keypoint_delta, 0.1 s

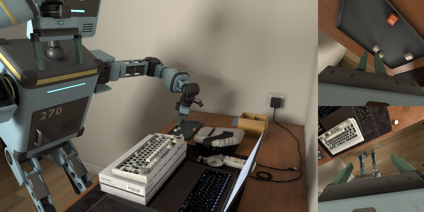R -281 103 737, 1 100 0, -61 0 -79, 110. L 94 524 1313, -27 93 25, -8 23 -97, 20. Base. Camera 1319, -1 31 95, 100 2 0

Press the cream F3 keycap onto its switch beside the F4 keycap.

R500500500 L491496498542509500513501504 B500500500
